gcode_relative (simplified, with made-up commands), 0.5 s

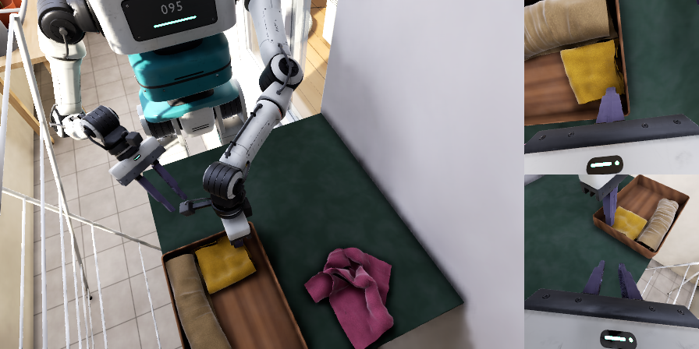R 414 -143 69, 54 35 -77, 50 -87 -5, 33. L 563 -30 23, 6 0 -100, -100 0 -6, 0. Base. Camera 897 -74 784, -54 19 -82, 38 93 -3

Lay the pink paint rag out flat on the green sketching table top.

T2 G91 G1 X0.1 Y0.0 Z11.2 A0.0 B0.0 C0.0 S0.4
